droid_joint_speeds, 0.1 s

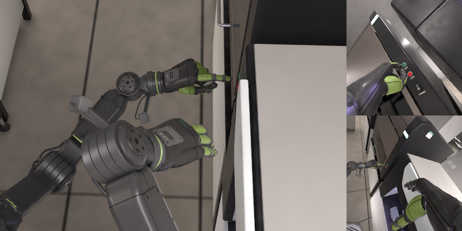R joints 154 12 -92 73 -65 101 -117, 362 -4 1463, 0 0 -100, 100 0 0, 96, tips 15 -12 123, 21 106 124, 4 106 125, -13 107 122, -28 104 102. L joints 44 20 -5 62 102 -44 -74, 713 209 1093, 68 -54 -50, -38 31 -87, 0, tips 33 -78 95, 28 -111 121, 5 -40 64, -10 -37 59, -22 -37 55. Torso joints 477. Camera 114 -290 2241, 34 38 -86, 73 -68 -1

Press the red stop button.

[-0.01, 0.00, 0.00, 0.00, 0.00, 0.00, -0.01, 0.00, 0.000, 0.000, 0.000, 0.000, 0.000, 0.000, 0.000, 0.000, 0.000, 0.000, 0.000, 0.000, 0.000, 0.000, 0.000, 0.00, -0.16, 0.11, -0.33, 0.11, -0.09, -0.43, 1.00, 0.000, 0.000, 0.000, 0.000, 0.000, 0.000, 0.000, 0.000, 0.000, 0.000, 0.000, 0.000, 0.000, 0.000, 0.000, 0.000]
